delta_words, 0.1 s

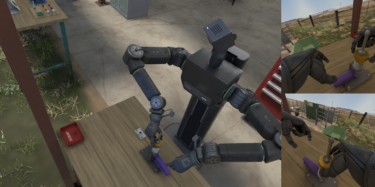R 173 953 552, 37 87 -32, -66 0 -75, 29, tips 13 11 104, 13 68 106, 6 38 53, -8 36 47, -18 35 43. L 238 947 451, -25 88 39, 84 0 54, 30, tips 12 -10 105, 13 -69 105, 6 -36 62, -8 -34 55, -18 -33 50. Base. Camera 1930, 7 73 68, 100 -9 0

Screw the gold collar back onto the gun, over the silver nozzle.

R right 5 away 8 ccw 1 open 2t500498500i500502500m500499505r500498503l500500502 L right 0 open 1t500500500i500500500m500500500r500500499l500500500 B500500500
